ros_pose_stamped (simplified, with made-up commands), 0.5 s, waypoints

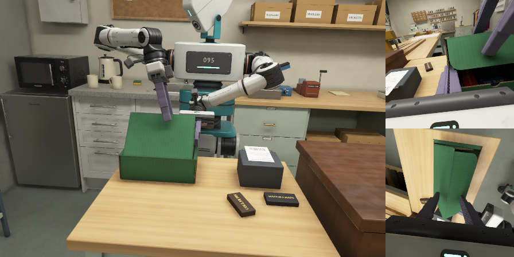R 570 -111 173, 27 28 -92, -96 -1 -29, 60. L 571 -26 101, 98 2 -21, 2 -100 0, 2. Base. Camera 1373 21 417, -94 -6 -32, -8 100 3
right_pose: {position: {x: 0.5701, y: -0.1105, z: 0.1727}, orientation: {x: -0.711, y: 0.674, z: -0.004, w: 0.200}}
right_gripper: {position: 0.0601}
left_pose: {position: {x: 0.5712, y: -0.0259, z: 0.1009}, orientation: {x: -0.778, y: -0.008, z: -0.628, w: 0.006}}
left_gripper: {position: 0.0021}
base: {forward: 0.0000, left: 0.0000, turn_left: 0.000}

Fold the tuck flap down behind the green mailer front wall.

right_pose: {position: {x: 0.5589, y: -0.1112, z: 0.1861}, orientation: {x: -0.711, y: 0.674, z: -0.006, w: 0.201}}
right_gripper: {position: 0.0599}
left_pose: {position: {x: 0.5712, y: -0.0261, z: 0.1000}, orientation: {x: -0.782, y: -0.010, z: -0.623, w: 0.002}}
left_gripper: {position: 0.0141}
base: {forward: 0.0003, left: 0.0000, turn_left: 0.000}
